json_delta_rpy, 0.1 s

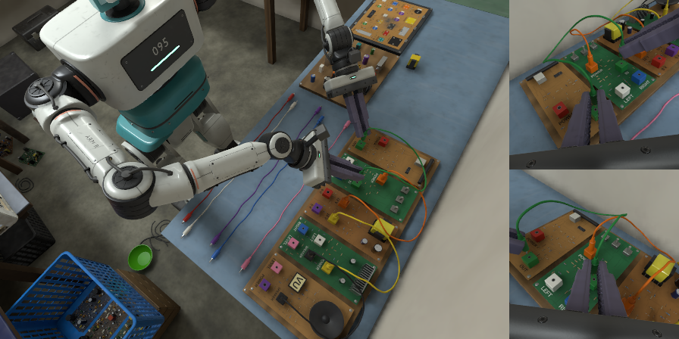R 665 87 85, 68 46 -57, 56 -83 0, 10. L 620 215 85, 66 -48 -57, -59 -81 0, 10. Base. Camera 681 -287 745, -34 32 -89, 81 58 -10

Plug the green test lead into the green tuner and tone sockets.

{"right": {"position": {"x": 0.8, "y": -2.0, "z": -3.1}, "grip": 0.00}, "left": {"position": {"x": 0.9, "y": 0.3, "z": -3.2}, "grip": 0.00}}
